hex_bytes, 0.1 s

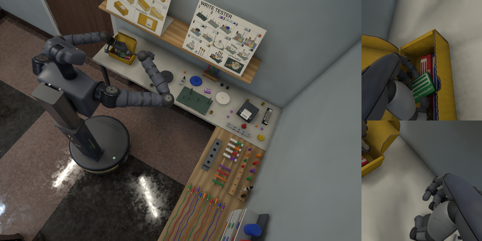R -87 1361 1067, 0 100 0, 23 0 97, 18, tips 17 23 106, 17 69 108, 6 44 74, -10 40 66, -22 39 59. L -283 1502 1237, 0 99 14, -100 0 -1, 22, tips 16 -22 107, 17 -72 107, 6 -45 63, -10 -42 56, -22 -42 51. Base. Camera 2324, 11 90 41, 99 -12 0

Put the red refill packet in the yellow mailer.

800800800800800800CEF800800800800800800800800800800800800800800800800800800800800800C708008278077FF7E6806800800800800800800800800800800800800
